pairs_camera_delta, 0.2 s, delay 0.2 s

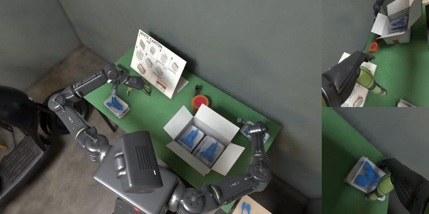R 576 157 1331, 11 56 82, 68 -65 35, 96, tips 15 -10 123, 21 106 123, 4 107 125, -12 105 121, -28 103 103. L -124 -74 1226, 6 46 89, -100 3 6, 96, tips 15 15 122, 21 -106 124, 4 -109 124, -13 -110 120, -28 -107 101. Base. Camera 1311, -7 -46 -89

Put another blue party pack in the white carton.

R: position x=+0 y=+0 z=+0 grip=-11 thumb thumb_x=+0 thumb_y=+10 thumb_z=+4 index index_x=+0 index_y=-9 index_z=+3 middle middle_x=+0 middle_y=-7 middle_z=+1 ring ring_x=+0 ring_y=-2 ring_z=+1 little little_x=+0 little_y=-7 little_z=+4 | L: position x=+0 y=+0 z=+0 rotation rx=-0.1 ry=+0.0 rz=+0.0 thumb thumb_x=+0 thumb_y=+0 thumb_z=+0 index index_x=+0 index_y=-3 index_z=-1 middle middle_x=+0 middle_y=+0 middle_z=-1 ring ring_x=+0 ring_y=+0 ring_z=-1 little little_x=+0 little_y=+0 little_z=+0 | base forward=+0 left=+0 turn_left=+0.0
